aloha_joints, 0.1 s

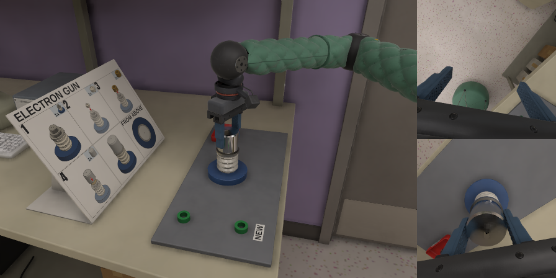R joints -42 86 48 126 91 -97 -101, 525 -551 125, 0 0 -100, 72 69 0, 56. L joints 90 13 -62 70 80 -116 55, 903 -24 314, 0 0 -100, 0 -100 0, 110. Torso joints 501. Camera 647 201 557, -8 -87 -49, -99 10 -2
[1.571, 0.224, -1.090, 1.229, 1.392, -2.017, 0.963, 1.00, -0.725, 1.495, 0.846, 2.197, 1.585, -1.695, -1.765, 0.51, 0.501]

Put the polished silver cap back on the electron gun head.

[1.571, 0.224, -1.089, 1.228, 1.392, -2.018, 0.963, 1.00, -0.725, 1.495, 0.844, 2.196, 1.585, -1.695, -1.259, 0.42, 0.501]
